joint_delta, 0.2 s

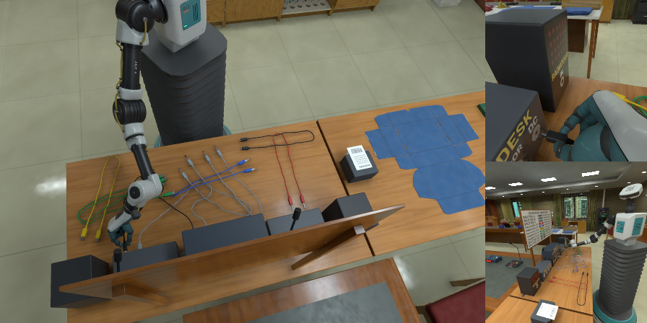R joints 17 32 51 -22 -57 138, 439 -670 55, 53 -31 -79, -51 -86 0, 2, tips 16 35 124, 16 59 125, 7 45 63, -10 43 56, -22 42 50. Torso joints 433. Base. Camera 845 -591 1231, -27 37 -89, 70 71 8

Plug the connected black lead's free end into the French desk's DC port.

R526496467491511496498t502514495i502487495m500500499r500500500l500500500
